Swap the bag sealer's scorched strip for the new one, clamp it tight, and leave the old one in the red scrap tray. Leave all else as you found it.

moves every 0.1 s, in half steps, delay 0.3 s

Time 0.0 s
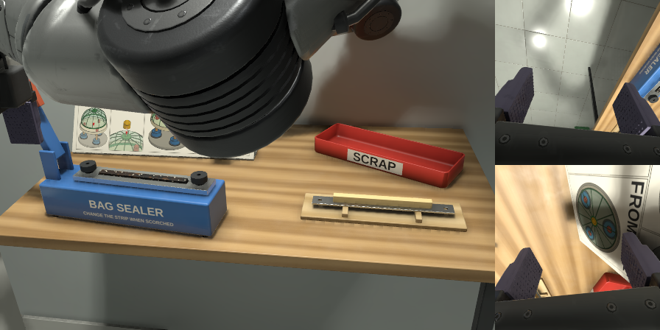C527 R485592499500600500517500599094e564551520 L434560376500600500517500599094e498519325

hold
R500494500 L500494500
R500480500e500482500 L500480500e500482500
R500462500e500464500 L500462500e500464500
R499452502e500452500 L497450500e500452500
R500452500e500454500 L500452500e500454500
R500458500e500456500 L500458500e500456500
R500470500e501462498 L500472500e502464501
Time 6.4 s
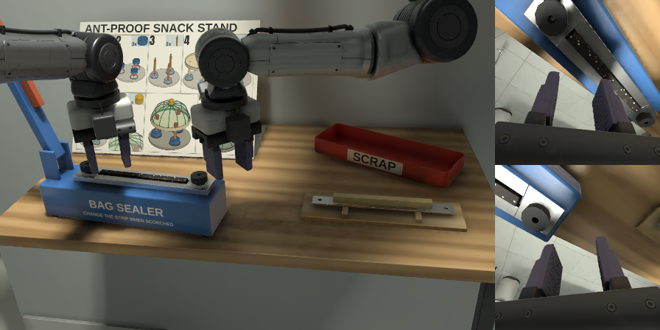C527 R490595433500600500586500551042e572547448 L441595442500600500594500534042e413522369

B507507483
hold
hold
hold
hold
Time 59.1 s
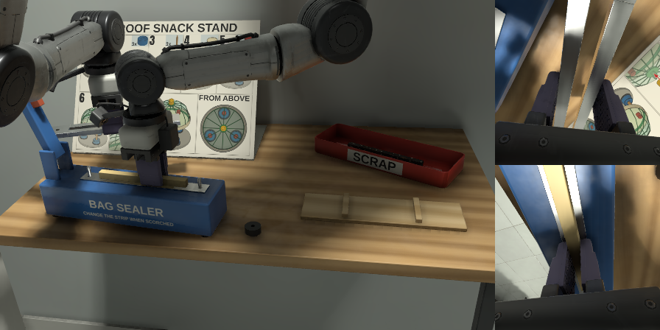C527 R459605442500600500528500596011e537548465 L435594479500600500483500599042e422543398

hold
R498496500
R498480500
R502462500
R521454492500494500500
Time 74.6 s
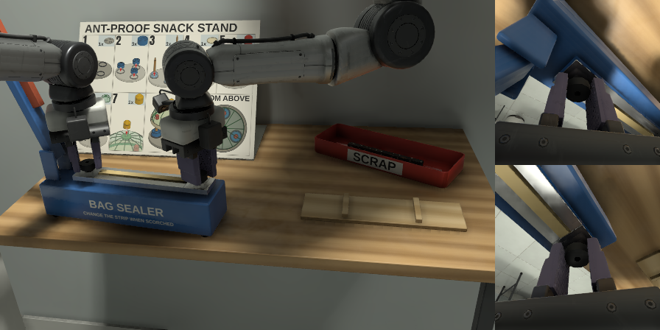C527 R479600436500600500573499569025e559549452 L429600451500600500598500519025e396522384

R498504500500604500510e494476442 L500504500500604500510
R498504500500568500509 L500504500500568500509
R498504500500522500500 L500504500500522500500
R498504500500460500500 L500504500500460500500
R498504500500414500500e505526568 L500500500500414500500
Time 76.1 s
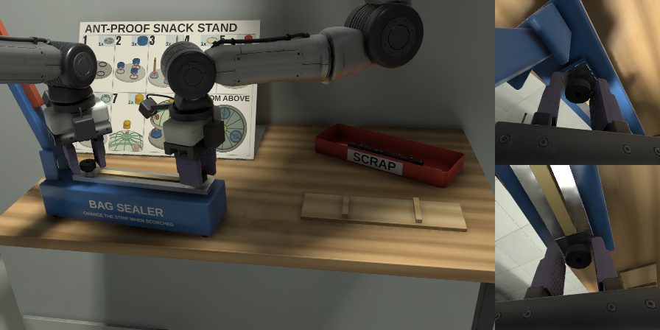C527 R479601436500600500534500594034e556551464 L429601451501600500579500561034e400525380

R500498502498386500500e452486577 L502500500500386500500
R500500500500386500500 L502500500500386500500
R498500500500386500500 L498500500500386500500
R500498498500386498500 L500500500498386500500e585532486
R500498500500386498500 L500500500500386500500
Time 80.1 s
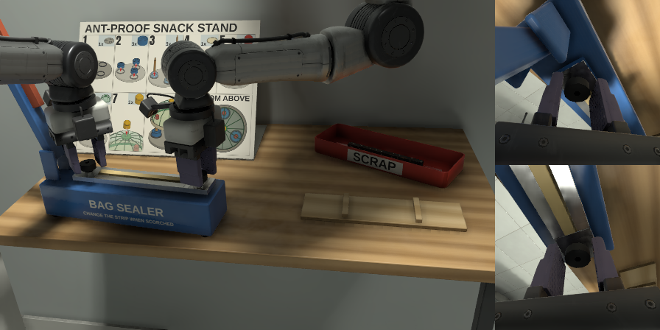C527 R479600436500600500535500594034e556551464 L429600451501600500579500561034e401525380

R500500500498386500500 L500500500500386500500
R500500500500386500500 L500500500500386500500
R500498500500386500500e442478568 L500502500500386500500
R500498500500386500500 L502500500500386500500
R498500502500386500500 L500500502500386502500e593530497
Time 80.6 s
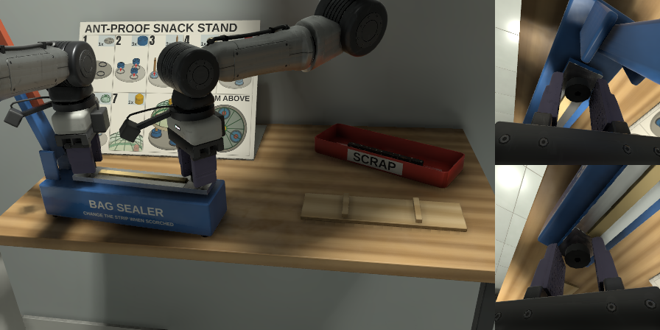C527 R479601436500600500438500579034e546549483 L429600451500600500490500600034e417533373

R500500500500394498486 L500500500500394502487
R500500498500432498500 L500500498500432500500
R498500500498472500500 L500500500500472500500
R500500498
R500500500500500500500
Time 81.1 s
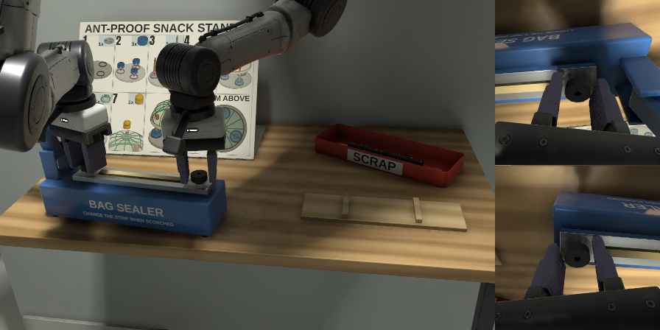C527 R479601436500600501400500491034e531542498 L429601451500600500411500545034e440540371

L500500500500500500500
hold
L500500500500500500492
hold
hold
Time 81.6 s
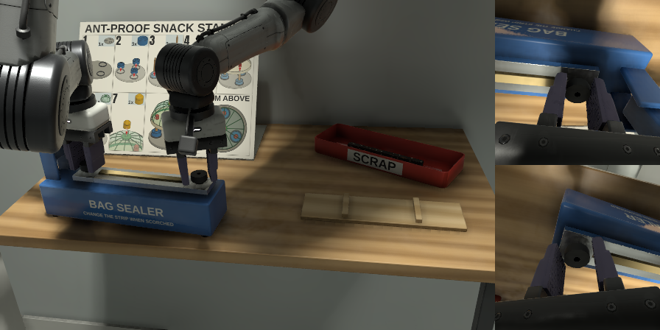C527 R479601436500600500402500478034e529541500 L429601451500600500406500534027e444541372

R498498500500546500492 L500500502500546500500
R498500500500590500500 L500500502500592500500e412478496
R498500500500614500500 L500500502500614500500
R498500500500616500500 L500500502500614500500
R498500500500616500500 L500500502500614500500e409466515
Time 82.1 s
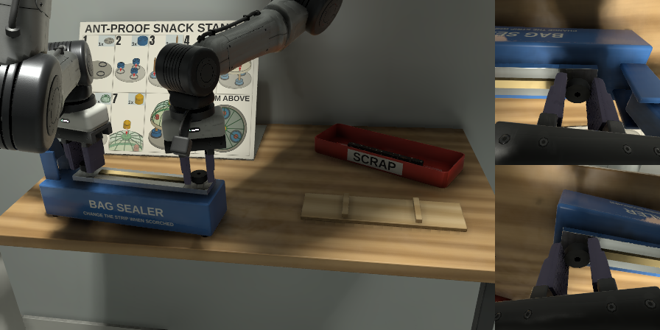C527 R479601436500600500400500498026e531542499 L429601451500600500414500552027e441541371

R498500500500616500500 L500500500500616500500
R498500500500618500500 L500500500500616500500
R498500500500616502500 L500500500500614500500
R498500500500616502500e538508427 L500500500500614500500
R498500500500616500500 L500500500500614500500
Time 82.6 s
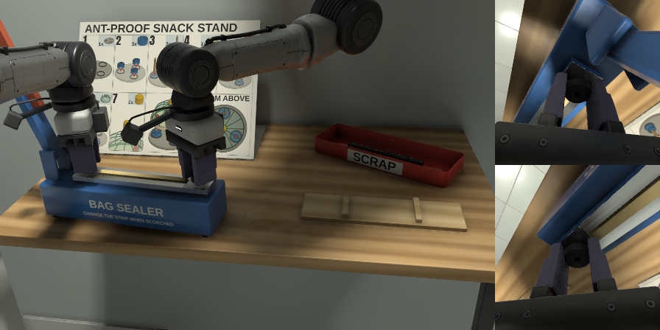C527 R479601436501600500445500584026e545549484 L429601451500600500500500600027e417533373

R498500500500616500500 L500500500500614500500
R498500500500618500500 L500500500500614500500
R498500500500618500500e520490415 L500500500500614500500
R498500500500616500500 L500500500500614500500
R498500500502614500500 L500500500500616500500
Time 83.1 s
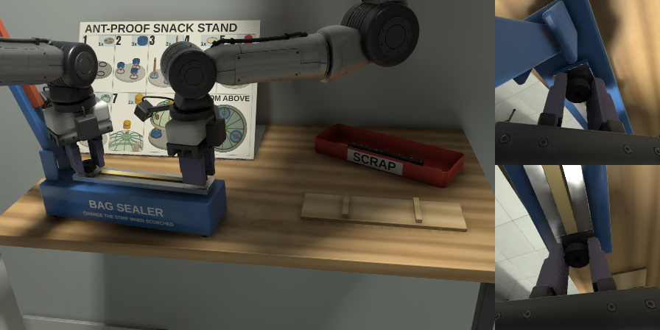C527 R479601436500600500543500590026e556551464 L429601451500600500585500553027e402525380

R498500500502614500500e506478416 L500500498500614500500e465476534
R498500500500616500500 L500500498500614500500
R498500500500608500510 L500500498500608500510
R500500500500570500508 L500500498500570500508
R500500500500520500500 L500500500498520500500
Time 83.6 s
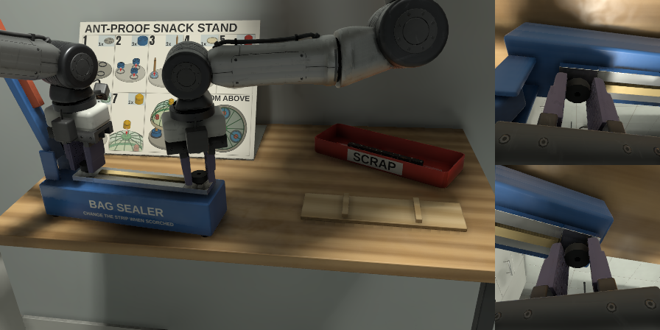C527 R479601436500600500599500511026e560546443 L429601451500600500590500456027e392519387

R498500500500460500500e502514536 L500500500498458500500
R498500500500412500500 L500500500500412500500
R500500502500388500500 L500500500500390500500
R502500500500384500500e498528587 L500500500500384500500
R502500500498386500500 L500500500500384500500
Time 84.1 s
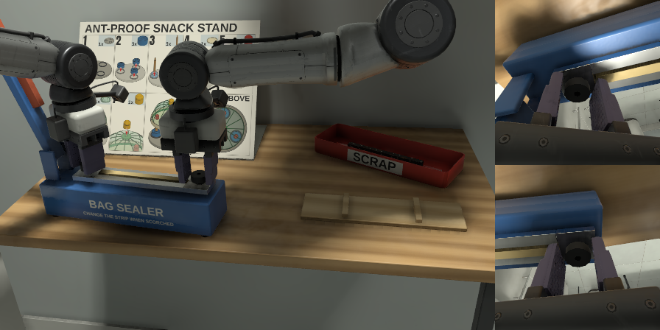C527 R479601436500600500599500489034e560543434 L429601451500600500579500438035e389517391

R500500502498386500500 L500500502500386500500
R500498500500386498500 L500500502500386500500
R500500500500386500500e472508586 L498500500500386502500e538522473
R498500500500386500500 L500500498500386502500
R500500502500386500500 L500500502500386500500
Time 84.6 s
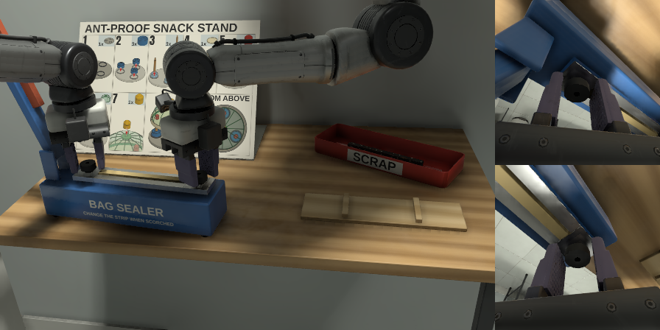C527 R479601436500600500569500572034e559550455 L429601451501600500597499524035e397523383

R500500498500386498500 L502500500500386500500
R500500498498386498500 L500500500500386500500
R498500500498386500500e452486577 L500500500500386500500
R500498500498386500500 L500500500500386500500
R500498500500386500500 L500500500500386500500e578530483
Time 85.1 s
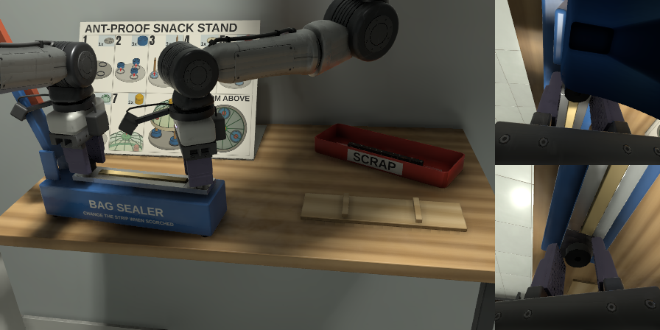C527 R479601436500600501475499597034e550550476 L429601451500600500530500595035e409529376

R500498500500386500500 L500500500500386500500
R500500500500386500500 L500500500500386502500
R500500502500394500487 L502500500500392502487e595526500
R500500500500432498500 L502500500500430500500
R498500500500480498500 L498500500500480500500
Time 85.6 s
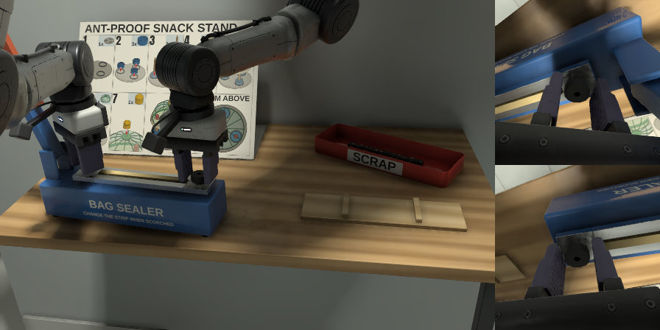C527 R479600436500600500404500529034e537546493 L429600451501600500435500576035e429537371

R498500498498540500500 L498500500500542500500
R500500498498586500500 L500500500500588502493
R500500498500610502500 L500500500500612502500e399470503
R498500498500616500500 L500500500500616500500
R498500498500618500500 L500500500500614500500
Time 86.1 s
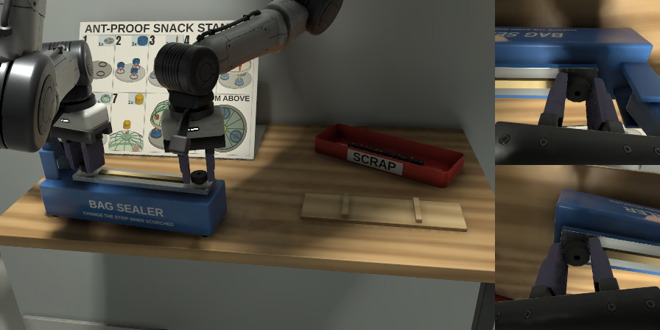C527 R479600437500600500400500498027e531542498 L429600451500600500414500552026e440540371

R498500498500618500491 L500500500500614500500
R498500498500616500500e545516432 L500500500500614500500e423468525
R496500499500618502500 L500500500500614500500
R496500499500618502500 L500500500500614500500
R496500501500618500500 L500500500500614500500
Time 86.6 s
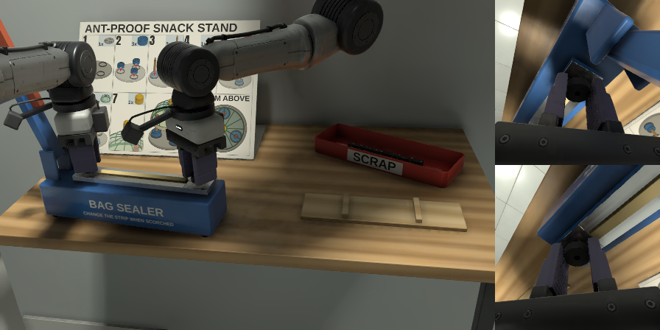C527 R479600436501600500445500584026e546549484 L429601451500600500499500600025e417533373

R496500501500616500500e529498420 L500500500500614500500
R496500501500616500500 L500500500500616500500
R496500501502618502500 L500500500500616500500
R496500501502618500500 L500500500500614500500
R496500503502618500500e510482415 L500500500500614500500
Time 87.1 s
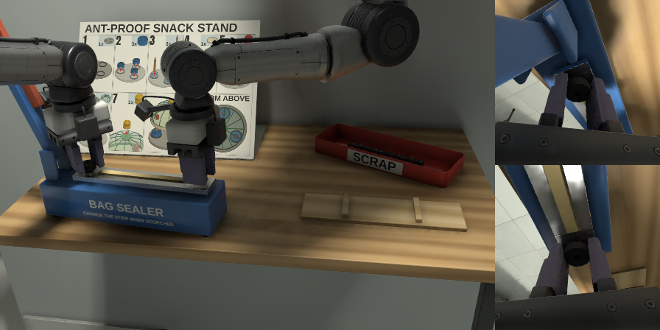C527 R479601436501600500542500591026e556551464 L429601451500600500585500553025e401525380

R498500502500616500500 L500500500500614500500
R498500502502618500500 L500500500500616500500
R498500502502610500510e495470422 L500500500500606500510e471478531
R498500502502572500508 L500500500500570500509
R500500502500520500500 L500500500500520500500
